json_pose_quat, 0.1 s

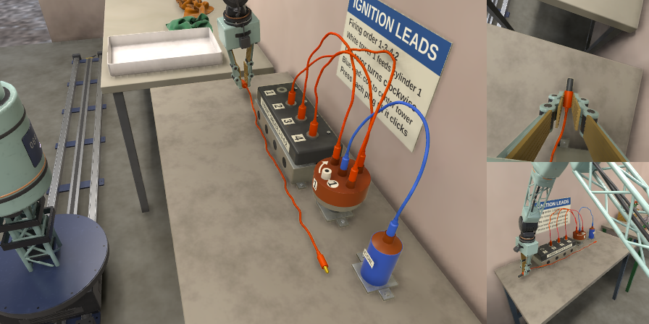R 863 71 59, 11 15 -98, 99 9 13, 19. Camera 539 -1132 712, 20 74 -64, 97 -26 0
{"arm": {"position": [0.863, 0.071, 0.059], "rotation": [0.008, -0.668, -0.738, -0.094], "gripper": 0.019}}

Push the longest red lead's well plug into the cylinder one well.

{"arm": {"position": [0.863, 0.068, 0.082], "rotation": [-0.056, -0.624, -0.773, -0.104], "gripper": 0.000}}
